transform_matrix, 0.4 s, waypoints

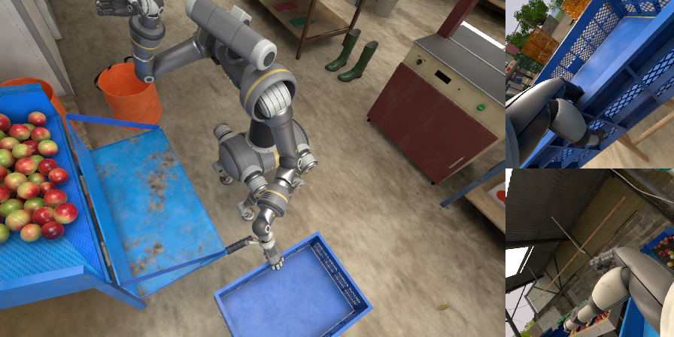R 555 -49 876, 18 97 17, 90 -23 37, 81, tips 13 -10 103, 18 89 104, 3 90 105, -11 90 102, -24 88 86. L 345 576 93, -11 7 -99, -1 -100 -7, 35, tips 13 -15 104, 18 -62 105, 3 -64 105, -10 -64 102, -23 -65 92. Camera 678 734 1272, -36 -43 -83, -85 51 11
right matrix: -0.403 0.898 0.178 0.555 -0.088 -0.232 0.969 -0.049 0.911 0.375 0.172 0.876; gripper: 0.081; thumb: 0.013 -0.010 0.103; index: 0.018 0.089 0.104; middle: 0.003 0.090 0.105; ring: -0.011 0.090 0.102; little: -0.024 0.088 0.086
left matrix: 0.994 -0.009 -0.110 0.345 -0.001 -0.998 0.068 0.576 -0.110 -0.068 -0.992 0.093; gripper: 0.035; thumb: 0.013 -0.015 0.104; index: 0.018 -0.062 0.105; middle: 0.003 -0.064 0.105; ring: -0.010 -0.064 0.102; little: -0.023 -0.065 0.092

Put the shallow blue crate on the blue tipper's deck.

right matrix: -0.404 0.897 0.178 0.555 -0.088 -0.232 0.969 -0.049 0.911 0.375 0.173 0.876
left matrix: 0.994 -0.010 -0.108 0.345 -0.002 -0.997 0.071 0.577 -0.109 -0.071 -0.992 0.069; gripper: 0.023; thumb: 0.013 -0.020 0.104; index: 0.018 -0.056 0.105; middle: 0.003 -0.056 0.105; ring: -0.010 -0.056 0.102; little: -0.023 -0.057 0.092
